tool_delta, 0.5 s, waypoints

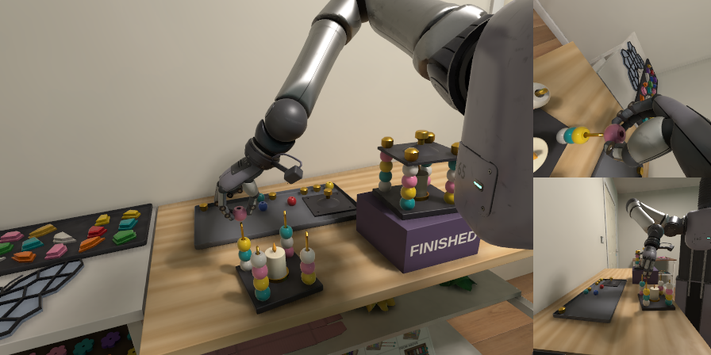R -76 271 532, -2 97 24, -100 0 -9, 21, tips 11 23 104, 20 55 105, 5 56 105, -8 36 47. Base. Camera 1239, -3 36 93, 100 9 0

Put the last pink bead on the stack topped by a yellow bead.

R509500536500500500485t502513496i498492498m501494498r500500500 B500500500
